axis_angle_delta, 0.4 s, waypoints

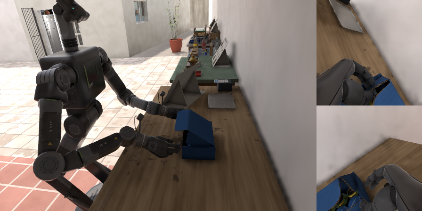R 477 -177 110, 61 66 -44, 71 -70 -6, 33, tips 15 23 125, 23 71 126, 6 71 125, -10 40 66, -22 39 60. L 552 79 101, 79 -57 -23, -52 -82 24, 6, tips 16 -38 123, 23 -58 125, 6 -59 125, -10 -42 58, -22 -40 53. Base. Camera 543 -944 664, -15 90 -42, 99 12 -8

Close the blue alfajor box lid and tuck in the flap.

right position: -1.1 -0.2 2.7; rotation: -0.66 -0.06 0.75 18.3; gripper: 3.7; thumb: 0.0 -0.3 0.0; index: 0.0 0.1 0.0; middle: 0.0 0.1 0.0; ring: 0.0 0.0 0.0; little: 0.0 0.0 0.0
left position: 0.0 0.0 0.0; rotation: -0.66 -0.27 -0.70 0.3; gripper: 0.0; thumb: -0.1 -0.5 -0.2; index: 0.1 0.0 0.0; middle: 0.0 0.4 -0.1; ring: 0.0 0.0 0.0; little: 0.0 -0.1 0.0
base: 0.0 0.0 0.0
